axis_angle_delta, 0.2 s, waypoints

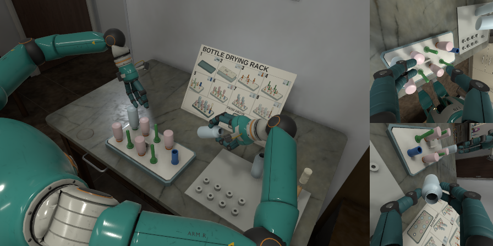R 551 -238 940, 12 80 -59, 22 56 80, 32, tips 0 -25 145, 12 24 147, -12 23 146. L 514 60 941, -6 -47 -88, -30 -84 46, 58, tips 0 38 145, 12 -37 147, -12 -37 147. Base. Camera -6 -512 1508, 61 44 -66, 60 -80 1

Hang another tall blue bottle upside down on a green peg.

right position: -2.7 3.7 2.3; rotation: 0.93 -0.27 0.25 24.0; gripper: 1.7; thumb: 0.0 1.5 -0.5; index: 0.0 -1.3 -0.4; middle: 0.0 -1.1 -0.3
left position: -0.2 -5.0 1.6; rotation: -0.96 0.20 0.20 25.3; gripper: 5.8; thumb: 0.0 0.0 0.0; index: 0.0 0.0 0.0; middle: 0.0 -0.1 0.0
base: 0.0 0.0 0.0
